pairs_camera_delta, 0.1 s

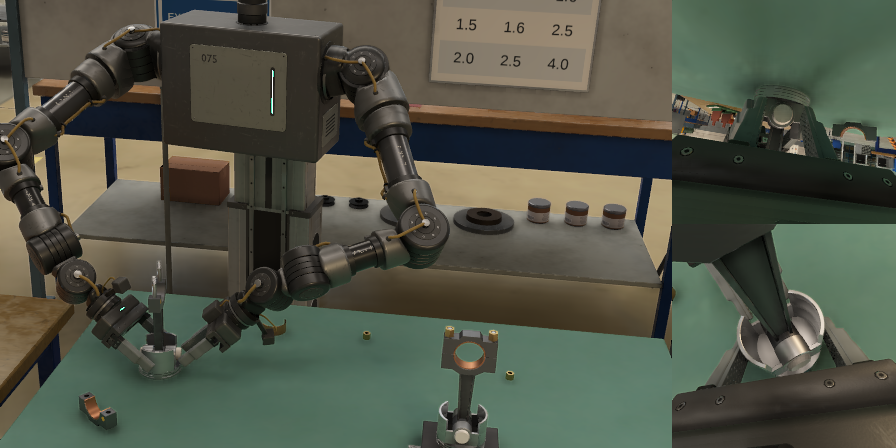R -339 247 1837, 75 66 0, -31 35 -89, 80. L -283 245 1837, -78 59 21, 3 38 -93, 40. Camera 969, 4 -92 -38

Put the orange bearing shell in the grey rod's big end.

R: position x=+0 y=+0 z=+0 rotation rx=+0.0 ry=+0.2 rz=-0.4 grip=-13 | L: position x=+19 y=-11 z=-2 rotation rx=-0.2 ry=+1.1 rz=-0.1
